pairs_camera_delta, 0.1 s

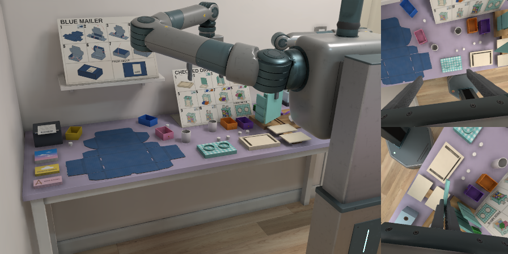R 399 -146 1781, 0 91 42, -73 -28 62, 5. L 64 -212 1572, -1 92 39, 95 -12 30, 128. Base. Camera 762, 1 -92 -39

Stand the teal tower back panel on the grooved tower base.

R: position x=-46 y=+29 z=-35 rotation rx=-0.4 ry=+16.3 rz=+6.4 grip=-5 | L: position x=+0 y=+0 z=+0 | base forward=+0 left=+0 turn_left=+0.0
